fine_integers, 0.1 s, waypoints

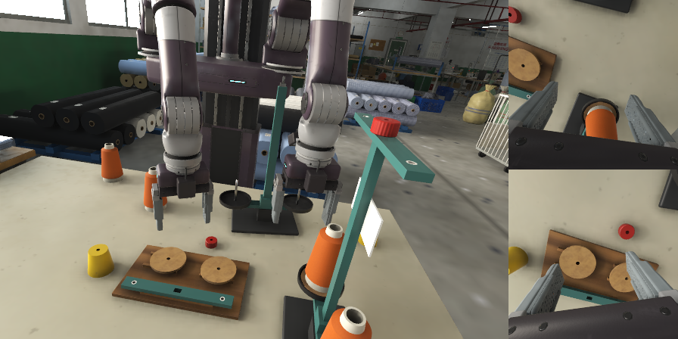R 468 35 101, -2 0 -100, -49 87 1, 87. L 461 277 151, 0 0 -100, -20 98 0, 94. Base. Camera 946 213 460, -91 -8 -42, -13 99 10
46807,3473,10136,7935,-30236,-112,8700,46138,27666,15130,-3188,31249,76,9400,0,0,0

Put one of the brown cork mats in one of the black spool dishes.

50531,1630,7379,6755,-30648,10,8700,46124,27676,15123,-3189,31262,84,9400,53,-64,5
